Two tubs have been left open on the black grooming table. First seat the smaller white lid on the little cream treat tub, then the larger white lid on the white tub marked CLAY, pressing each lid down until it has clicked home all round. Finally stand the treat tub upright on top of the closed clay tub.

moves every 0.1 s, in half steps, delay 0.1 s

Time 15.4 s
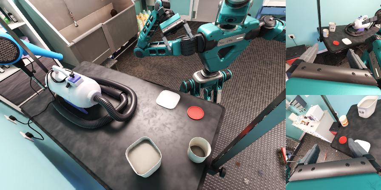C548 R533582389529551419408537491094e481616450 L642581373416533458457504590094e728622412

hold
E493491
E479472
E465454
E463452
E475467
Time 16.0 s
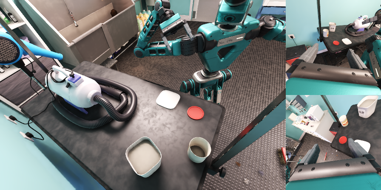C548 R533582389529551419408537491094e481616450 L642581373416533458457504590094e728622412

hold
hold
hold
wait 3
R500498500 L500498500
R500486500e500486500 L500486500e500486500
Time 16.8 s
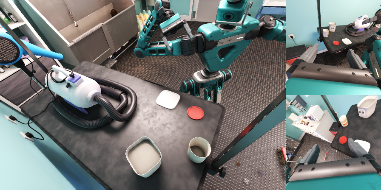C548 R533582389529551419408537491094e481616450 L642581373416533458457504590094e728622412

R500472500e500472500 L500472500e500472500
R500466500e501466502 L500464500e501464502
R500470500e501470502 L500468500e501468502
R500480500e500482500 L500482500e501482502
R500494500
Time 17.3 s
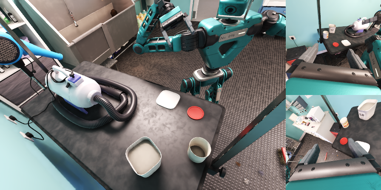C548 R533575389529551419408537491094e481609450 L642573373416533458457504590094e728615412

hold
hold
hold
R505490484500492503500
R509482466502482506500
R513478450503476510500
